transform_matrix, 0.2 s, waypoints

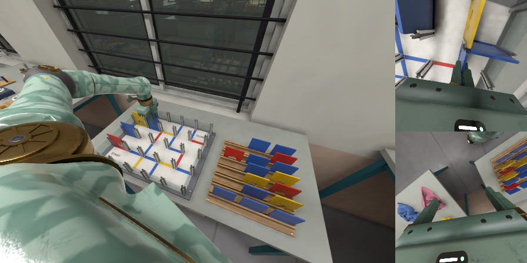R 403 -412 461, 0 0 -100, 0 100 0, 110. L 386 600 77, 0 1 -100, 94 33 0, 3. Base. Head 41 48. Camera 131 51 591, 51 44 -74, 65 -76 0
right matrix: -1.000 0.001 -0.003 0.403 0.001 1.000 0.001 -0.412 0.003 0.001 -1.000 0.461; gripper: 0.110
left matrix: -0.328 0.945 0.003 0.386 0.945 0.328 0.005 0.600 0.004 0.004 -1.000 0.077; gripper: 0.003
base: 0.000 0.000 0.000
head: 0.708 0.831

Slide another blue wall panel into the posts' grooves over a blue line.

right matrix: -1.000 0.001 0.000 0.403 0.001 1.000 0.000 -0.412 0.000 0.000 -1.000 0.460
left matrix: -0.326 0.945 -0.005 0.386 0.945 0.326 0.004 0.600 0.006 -0.003 -1.000 0.075; gripper: 0.028
base: 0.000 0.000 -0.001
head: 0.696 0.832
